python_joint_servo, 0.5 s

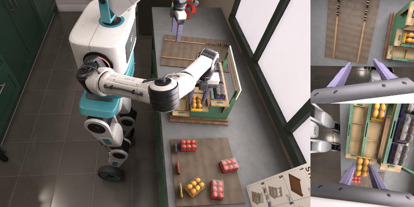R joints 111 26 -111 96 -72 78 149, 466 -105 1001, 1 -1 -100, 100 9 0, 50. L joints 91 82 -77 127 99 -102 66, 330 350 1029, 0 1 -100, 34 -94 -1, 86. Torso joints 395. Base. Camera 331 -782 1816, -5 61 -79, 99 13 4
right.servo_j([1.942, 0.452, -1.933, 1.670, -1.260, 1.363, 2.600])
right.gripper.move(0.050)
left.servo_j([1.590, 1.433, -1.339, 2.220, 1.723, -1.773, 1.149])
left.gripper.move(0.086)
torso.move(0.395)
base.move(0.000, 0.000, 0.000)

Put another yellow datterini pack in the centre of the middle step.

right.servo_j([1.874, 0.106, -1.873, 1.377, -1.215, 1.377, 2.675])
right.gripper.move(0.048)
